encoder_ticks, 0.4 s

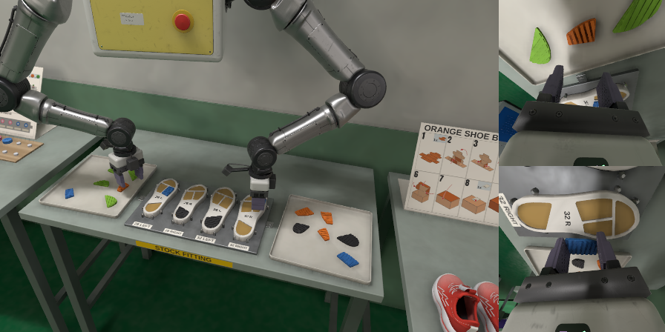R joints -3 55 -103 116 -15 -63 15, -57 -260 81, -1 0 -100, 100 -1 -1, 46. L joints -3 43 -85 115 1 -71 133, 49 168 67, -1 0 -100, 73 -68 0, 57. Torso joints 629. Base. Camera -895 -210 767, 83 -2 -55, 1 -100 5
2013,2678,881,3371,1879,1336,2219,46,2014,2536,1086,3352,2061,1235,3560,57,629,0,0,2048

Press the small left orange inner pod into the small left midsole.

2067,2616,866,3369,1940,1288,2099,36,2004,2592,1147,3329,2098,1308,3644,57,629,0,0,2048
